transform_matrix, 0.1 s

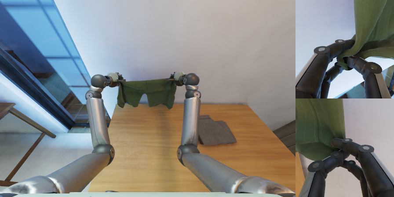R 763 -192 400, 85 15 -51, 50 9 86, 0, tips 0 -1 142, 23 -13 140, 0 13 150, -23 -8 141. L 751 208 401, 85 -17 -50, -50 8 -86, 0, tips 0 3 143, 23 10 142, 0 -14 149, -23 9 142. Base. Head 0 45. Camera 139 0 817, 70 0 -71, 0 -100 0
right matrix: -0.172 0.500 0.848 0.763 0.985 0.093 0.145 -0.192 -0.006 0.861 -0.509 0.400; gripper: 0.000; thumb: 0.000 -0.001 0.142; index: 0.023 -0.013 0.140; middle: 0.000 0.013 0.150; ring: -0.023 -0.008 0.141
left matrix: -0.187 -0.496 0.848 0.751 -0.982 0.083 -0.168 0.208 0.013 -0.864 -0.503 0.401; gripper: 0.000; thumb: 0.000 0.003 0.143; index: 0.023 0.010 0.142; middle: 0.000 -0.014 0.149; ring: -0.023 0.009 0.142
base: 0.000 0.000 0.000
head: 0.000 0.786

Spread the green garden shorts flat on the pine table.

right matrix: -0.172 0.526 0.833 0.749 0.985 0.097 0.142 -0.193 -0.006 0.845 -0.534 0.378; thumb: 0.000 0.018 0.130; index: 0.023 -0.013 0.139; middle: 0.000 -0.014 0.138; ring: -0.023 -0.009 0.140
left matrix: -0.199 -0.521 0.830 0.738 -0.980 0.098 -0.173 0.209 0.009 -0.848 -0.530 0.380; thumb: 0.000 -0.019 0.128; index: 0.023 0.012 0.140; middle: 0.000 0.011 0.139; ring: -0.023 0.011 0.140
